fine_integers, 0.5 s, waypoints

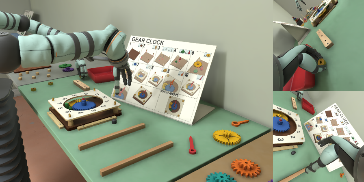R 573 -303 152, 0 0 -100, 61 79 0, 81, tips 13 -8 104, 20 86 105, 5 86 105. L 504 312 21, 0 0 -100, -39 92 0, 20, tips 13 -22 105, 21 -54 105, 6 -54 105. Base. Camera 353 -1130 461, 29 89 -36, 95 -32 -2
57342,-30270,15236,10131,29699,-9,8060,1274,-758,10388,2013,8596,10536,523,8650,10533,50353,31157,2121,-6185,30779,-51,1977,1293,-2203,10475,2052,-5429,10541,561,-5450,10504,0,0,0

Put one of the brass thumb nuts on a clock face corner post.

57370,-30378,15242,10131,29698,-5,8060,1267,-765,10384,2017,8587,10539,528,8658,10536,49234,13598,12378,-10226,29717,-62,480,1373,-3003,10298,1910,-5048,10421,541,-5079,10419,5,6,-1
